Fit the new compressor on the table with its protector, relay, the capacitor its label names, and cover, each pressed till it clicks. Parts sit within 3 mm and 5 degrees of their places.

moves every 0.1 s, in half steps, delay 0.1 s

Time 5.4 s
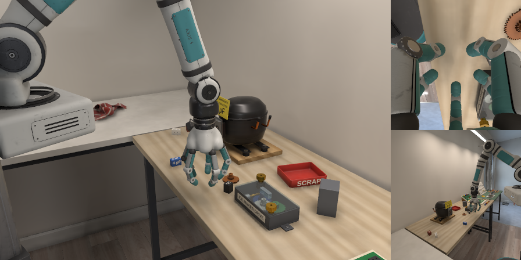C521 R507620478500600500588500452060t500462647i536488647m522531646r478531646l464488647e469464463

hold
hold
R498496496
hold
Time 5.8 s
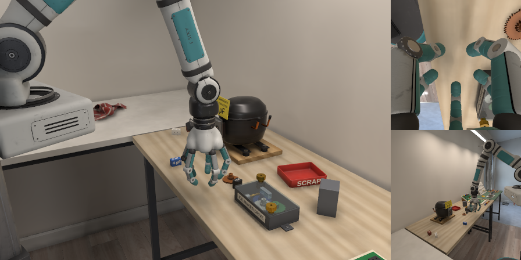C521 R507620478500600500588500452060t500462647i536488647m522531646r478531646l464488647e469464463

hold
hold
R510500506498508499500t500504500i497501500m498498500r502497500l503501500
R523500511498516499500t500508500i493502500m496495500r504495500l507502500
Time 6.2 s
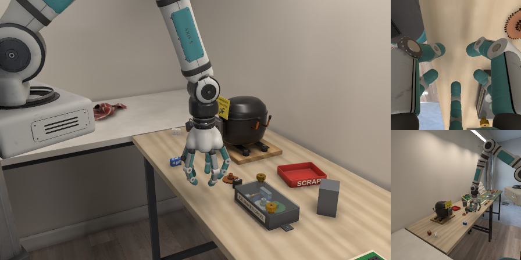C521 R508620478500600499587500450059t500463647i535488647m522530646r478530646l464488647e469464463

R536502519498522496500t500506500i490503500m494492500r506492500l510503500
R545502522498528496500t500506500i495502500m497496500r503496500l505502500
R552502526496532495500t500505500i495502500m497496500r503496500l505502500
R555504528497536494500t500506498i493502497m496495498r504495498l507502497
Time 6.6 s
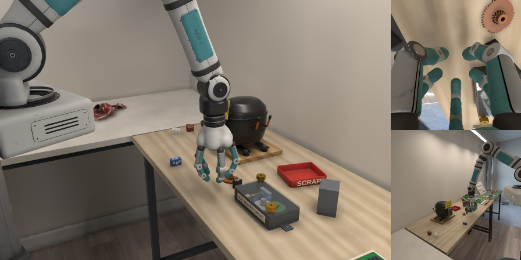C521 R516621482502600497577497436044t500470647i528491647m518525646r483524646l472491647e471467465

R553502529497534494500t500516492i478507488m487481489r513481489l522507488
R547502523495532493500t500499500i500500501m500499500r500499500l500500501
R538502518497526494500t500495502i506498503m503504503l494498503
R527500513499518495500t500492504
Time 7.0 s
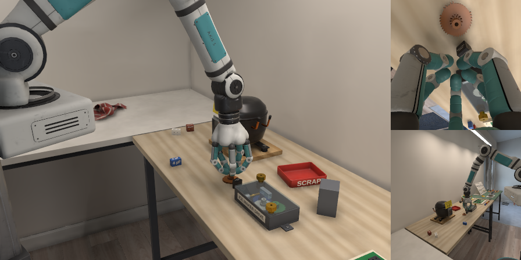C521 R528622488505600493558491419024t500478644i518494643m512516643r489515643l482494643e474472469

R514498508l495499502
R503498502499502497500
hold
hold
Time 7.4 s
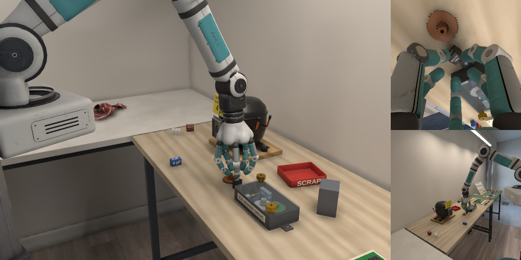C521 R531622490507599492553489416037t500473647i525492646m516521647r484521646l474492647e475474471

R498500499500494504500
R500506500499490506500
R501518498498492503500
R500528496
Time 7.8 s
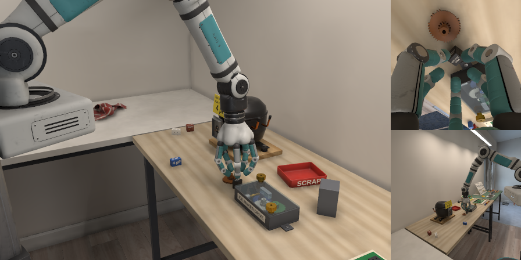C521 R531623490505600491557490418038t500473647i525492646m516522647r484521646l474492647e476475471

R500530496
R500530496t500502500i500500501m499499500r500500501l502500500
R499520497t500505500i496501501m497496500r502497501l505501500
R498508499t500505500r503497500
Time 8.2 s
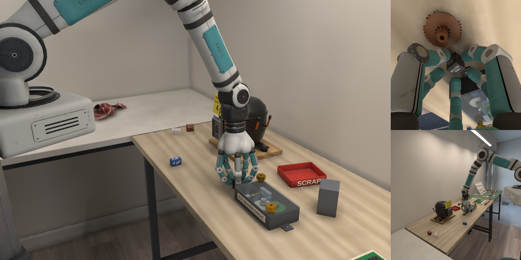C521 R531630489504599491558490419037t500474647i525492647m515521647r484522647l475492647e479480472

R498500499t500505500i495502500m497496500r504495500l505502500
Rt500505500i494502500m497496500r504495500l505502500
Rt500505500i494502500m497496500l505502500
Rt500505500i494502500m497496500r504495500l505502500
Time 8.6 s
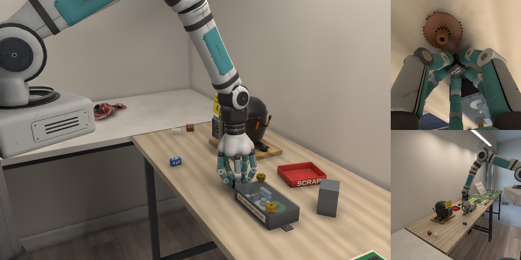C521 R531631489505599491558490419024t500480647i519494647m512516647r488516647l481494647e479481472

Rt500501500i498501499m497496500r501499499l506502500
Rl501500500
R498498499t500505497i492502496m497496497r504494496l506502496
R498488499t500508496i488504494m495493495r507491495l509503494
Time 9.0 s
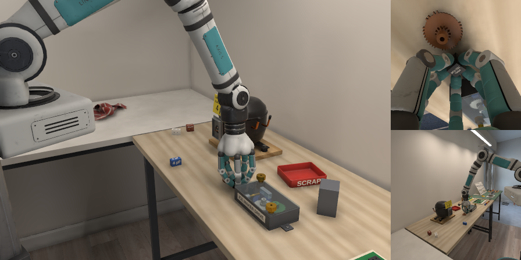C521 R531630489505599491558490419021t500481647i519494648m510514648r488516647l483495648e479481472

R497474501t500506497i490503495m497495496r505492496l508502495
R498462503r505493497l507501497
R496456502
R496460502
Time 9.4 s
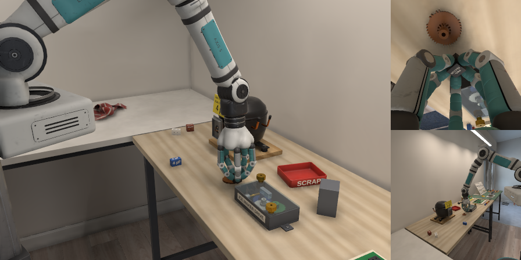C521 R531625490505599491558490419019t500483647i518494647m509514646r489515647l483495647e477478472

R497470501
R498484499
hold
R498498499i490502496m497494497r505493496l508502496
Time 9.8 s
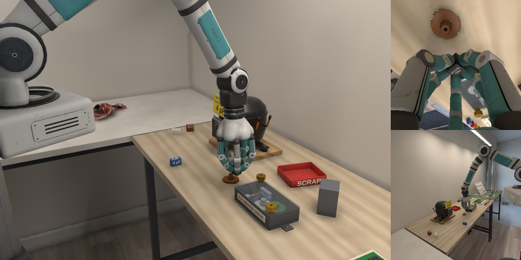C521 R530619490505599491558490419019t500483647i518494647m509514646r489515647l483495647e475473471

hold
R498494499500498500500t500506497
R498478499501488498500i489503495r506492496
R496462502502474497500t500507497l509502495
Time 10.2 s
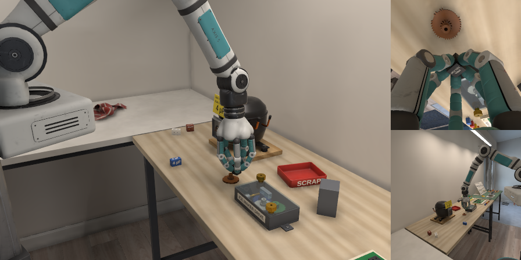C521 R530619490505599491559490420019t500482647i518494648m510513646r489515647l484495647e474473471

R488450509503458495500m497493496r506492495
R475446515503446495500
R460456525501434498500i488503494m496493496
R446472536498426499500t500508496l509501495
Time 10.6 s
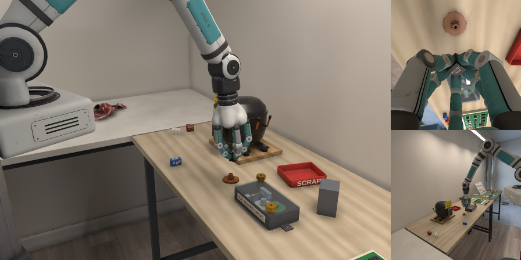C521 R525607494511599496586489451018t500482647i518494648m510513646r490515647l484495647e465463469

R434490545497422501500
R425506549496422502500
R430520545495428504500
R442532536496440502500
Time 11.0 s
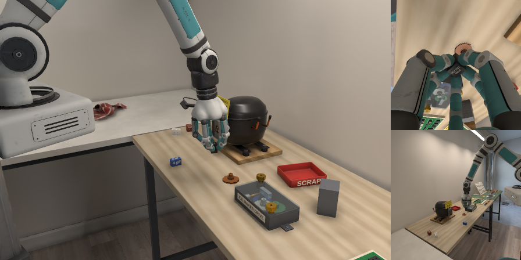C521 R512607503511599500599489500018t500483647i518494648m510513646r490515647l484495646e460459472

R460548525499456502500
R473560514499472502500
R487566506500488500500
R496564500
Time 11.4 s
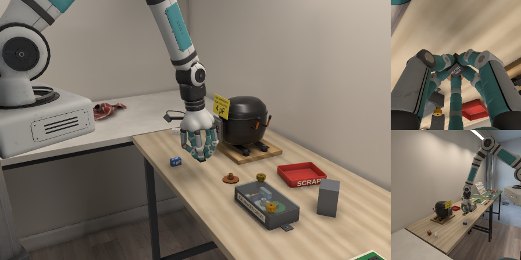C521 R504619509510599501595490529018t500483647i518494648m510513646r490515647l484495646e461464479

R499552497
R499538497
R499524497
R499512497
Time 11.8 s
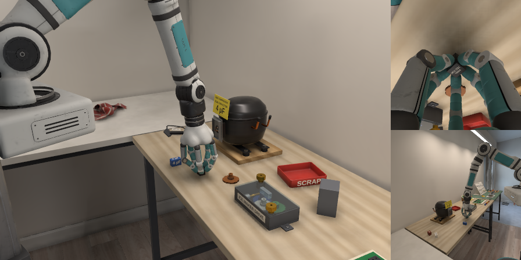C521 R504630509510599501595490529018t500483647i518494648m510513646r490515647l484495646e466473484

hold
hold
Rt500506497i490503495m497494497r504494497l507500497
Rt500502499i497501499m499498499r501498499l502500499
